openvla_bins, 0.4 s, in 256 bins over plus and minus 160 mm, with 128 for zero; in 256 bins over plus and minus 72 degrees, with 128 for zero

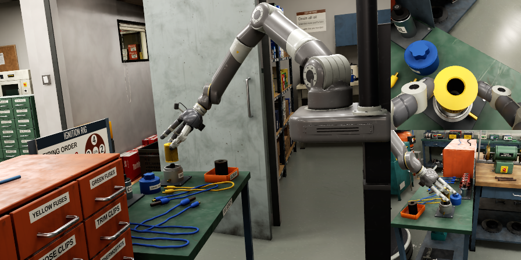R -100 60 1803, -63 78 -3, -22 -13 97, 47, tips 0 -37 176, 30 103 173, 0 34 178, -30 95 176. Base. Camera 502, -9 -98 -16

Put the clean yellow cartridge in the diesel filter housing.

129 139 129 128 128 128 54 128 128 128 128 128 128 128 128 128 128 128 128 128 128 128
